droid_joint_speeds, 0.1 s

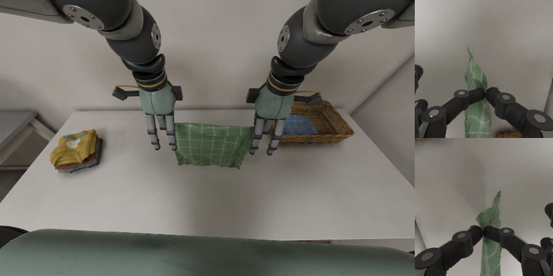R joints 145 33 -112 129 -69 31 5, 417 -129 307, 17 0 -98, -98 0 -17, 0, tips 0 -10 143, 23 78 145, 0 6 144, -23 78 145. L joints 144 33 -110 129 -71 30 5, 421 126 307, 18 1 -98, 98 0 18, 0, tips 0 11 144, 23 -78 145, 0 -6 144, -23 -77 145. Torso joints 694. Base. Camera 128 3 613, 61 3 -79, 4 -100 0

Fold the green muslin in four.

[-0.21, -0.06, -0.14, -0.15, 0.04, -0.24, -0.14, 1.00, 0.000, 0.000, 0.000, 0.000, 0.000, 0.000, 0.000, 0.000, 0.000, 0.000, 0.000, 0.000, -0.24, -0.07, -0.15, -0.17, 0.06, -0.27, -0.14, 1.00, 0.000, 0.000, 0.000, 0.000, 0.000, 0.000, 0.000, 0.000, 0.000, 0.000, 0.000, 0.000, 0.000, 0.000, 0.000, 0.00]
